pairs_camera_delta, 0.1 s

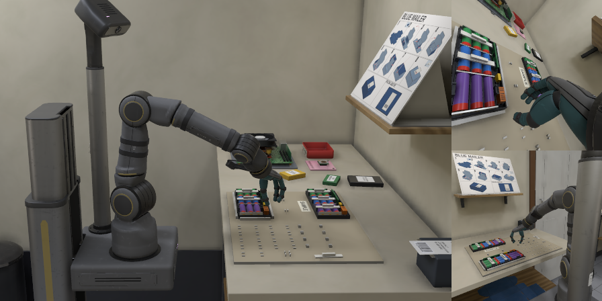R 136 146 1698, 7 96 29, 73 -25 64, 28, tips 13 19 104, 20 59 105, 5 60 105. Base. Camera 668, 1 -96 -27

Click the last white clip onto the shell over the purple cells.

position x=+19 y=+10 z=-35 rotation rx=+0.2 ry=+18.4 rz=+4.9 grip=-1 thumb thumb_x=+0 thumb_y=+0 thumb_z=+0 index index_x=+0 index_y=+1 index_z=+0 middle middle_x=+0 middle_y=+0 middle_z=+0 | base forward=+0 left=+0 turn_left=+0.0
